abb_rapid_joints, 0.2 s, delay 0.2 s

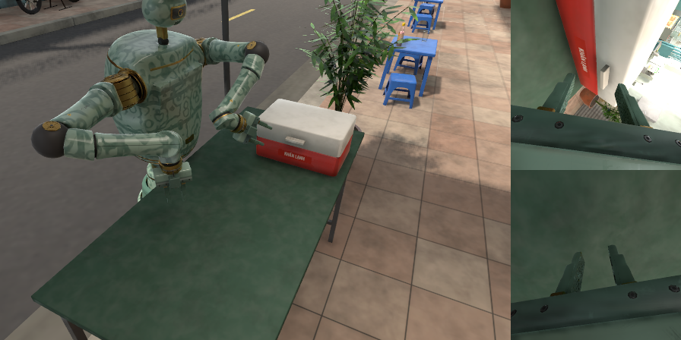R joints 113 82 -121 135 -128 91 -110, 336 -340 114, 0 1 -100, 70 72 1, 36. L joints 113 -9 -122 99 129 -137 127, 464 68 175, 51 67 -55, 24 50 83, 59. Torso joints 294. Base. Camera 927 -1007 854, -34 73 -59, 90 43 2
T_ROB_R: MoveAbsJ [112.9,82.4,-120.6,134.8,-127.6,91.0,-109.7], vmax, fine, tool0;
T_ROB_R: g_MoveTo 36.3;
T_ROB_L: MoveAbsJ [112.8,-8.7,-121.7,99.5,129.3,-137.4,126.5], vmax, fine, tool0;
T_ROB_L: g_MoveTo 59.5;
Set_torso [293.8];
Set_base [0.0,0.0,0.0];

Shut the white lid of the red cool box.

T_ROB_R: MoveAbsJ [113.4,82.6,-120.3,135.1,-127.5,91.7,-110.0], vmax, fine, tool0;
T_ROB_L: MoveAbsJ [115.4,1.2,-110.3,112.7,132.1,-132.3,123.5], vmax, fine, tool0;
Set_torso [290.7];
